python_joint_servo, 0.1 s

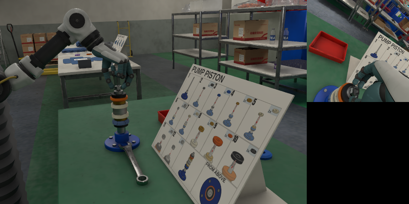R joints 18 6 109 -7 -93 19, 497 -293 1009, 0 1 -100, 93 -37 0, 23, tips 15 27 124, 24 66 125, 6 66 125, -10 40 62, -22 40 55. Torso joints 444. Base. Camera 265 -1150 1209, 36 89 -29, 92 -39 -4
arm.servo_j([0.318, 0.098, 1.909, -0.126, -1.616, 0.336])
arm.gripper.move(0.023)
arm.move_thumb(0.015, 0.027, 0.124)
arm.move_index(0.024, 0.066, 0.125)
arm.move_middle(0.006, 0.066, 0.125)
arm.move_ring(-0.010, 0.040, 0.062)
arm.move_little(-0.022, 0.040, 0.055)
torso.move(0.444)
base.move(0.000, 0.000, 0.000)

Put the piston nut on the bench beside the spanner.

arm.servo_j([0.379, -0.039, 1.778, -0.491, -1.663, 0.644])
arm.gripper.move(0.015)
arm.move_thumb(0.015, 0.033, 0.124)
arm.move_index(0.024, 0.062, 0.125)
arm.move_middle(0.006, 0.062, 0.125)
arm.move_ring(-0.010, 0.040, 0.066)
arm.move_little(-0.021, 0.039, 0.059)
